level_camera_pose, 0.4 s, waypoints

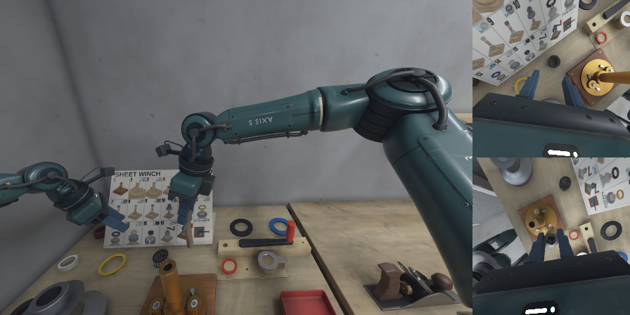R -119 250 306, -26 96 4, 14 0 99, 24. L -338 334 373, 36 87 34, 69 -1 -72, 46. Base. Head -18 19. Camera 540, 0 33 94, 100 0 0
R470562327474596504514500599024 L415583343536587534569499428046 B500500500 E500500

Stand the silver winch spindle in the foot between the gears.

R462556313473596503514500599000
